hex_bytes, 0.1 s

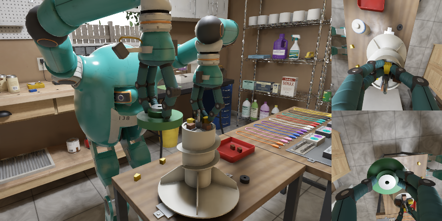R -19 125 432, 0 100 1, -56 -1 83, 39, tips 0 -29 144, 12 26 146, -12 29 146. L 113 204 612, 0 100 0, 65 1 -76, 11, tips 0 15 145, 12 -13 147, -12 -12 146. Base. Camera 459, -1 29 96, 100 3 0

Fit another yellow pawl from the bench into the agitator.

800800800800800800CF480080080080080080080080080080F803812800800800FFF800800800800800800800800800800800800
